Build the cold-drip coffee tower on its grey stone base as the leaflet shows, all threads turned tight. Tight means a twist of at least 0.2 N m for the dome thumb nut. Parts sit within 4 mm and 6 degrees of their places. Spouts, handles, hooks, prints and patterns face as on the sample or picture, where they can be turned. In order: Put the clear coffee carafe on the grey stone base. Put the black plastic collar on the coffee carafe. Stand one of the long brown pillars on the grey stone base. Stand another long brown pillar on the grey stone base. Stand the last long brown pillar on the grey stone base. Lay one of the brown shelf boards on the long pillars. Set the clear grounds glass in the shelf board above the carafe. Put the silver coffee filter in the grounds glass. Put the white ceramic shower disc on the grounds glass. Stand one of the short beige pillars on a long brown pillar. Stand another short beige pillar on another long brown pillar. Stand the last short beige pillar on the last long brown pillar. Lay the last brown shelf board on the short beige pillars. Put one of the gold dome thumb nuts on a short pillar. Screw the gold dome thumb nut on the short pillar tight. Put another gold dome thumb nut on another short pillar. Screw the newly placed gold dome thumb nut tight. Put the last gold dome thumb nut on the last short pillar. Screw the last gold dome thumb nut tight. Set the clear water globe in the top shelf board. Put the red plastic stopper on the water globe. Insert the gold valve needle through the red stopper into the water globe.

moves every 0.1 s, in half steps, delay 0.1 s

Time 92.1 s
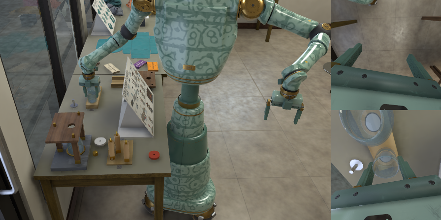C535 R400748632500600501600500496055e456658662 L627692506500600499598500479110e670618561

R500496500500500500490
R499484498500500500490
R499466498
R500444496e505484522
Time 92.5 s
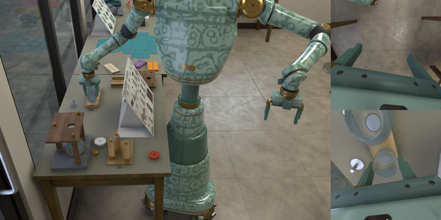C535 R400744632500600501600500496055e456657664 L627692506500600499598500479110e670618561

R500428484500502500500
R499422460500504500500
R498420437500504500500
R498424426499504498500
